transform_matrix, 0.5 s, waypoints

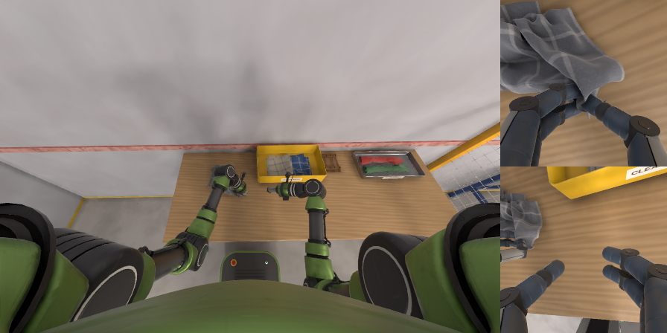R 439 -132 184, 30 25 -92, -4 -96 -27, 42, tips 0 -30 146, 12 29 147, -12 29 147. L 486 66 76, 15 5 -99, -47 -88 -12, 0, tips 0 5 141, 12 -7 144, -12 -8 144. Base. Head 0 58. Camera 101 0 978, 53 0 -85, 0 -100 0
right matrix: 0.954 -0.040 0.298 0.439 -0.118 -0.961 0.250 -0.132 0.276 -0.274 -0.921 0.184; gripper: 0.042; thumb: 0.000 -0.030 0.146; index: 0.012 0.029 0.147; middle: -0.012 0.029 0.147
left matrix: 0.871 -0.466 0.153 0.486 -0.478 -0.877 0.053 0.066 0.109 -0.120 -0.987 0.076; gripper: 0.000; thumb: 0.000 0.005 0.141; index: 0.012 -0.007 0.144; middle: -0.012 -0.008 0.144
base: 0.000 0.000 0.000
head: -0.001 1.014

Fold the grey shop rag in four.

right matrix: 0.917 0.027 0.399 0.434 -0.082 -0.964 0.255 -0.133 0.391 -0.266 -0.881 0.196; gripper: 0.045; thumb: 0.000 -0.031 0.146; index: 0.012 0.030 0.147; middle: -0.012 0.031 0.147
left matrix: 0.786 -0.491 0.374 0.500 -0.554 -0.829 0.075 0.082 0.274 -0.266 -0.924 0.156; thumb: 0.000 -0.014 0.130; index: 0.012 0.009 0.136; middle: -0.012 0.010 0.135
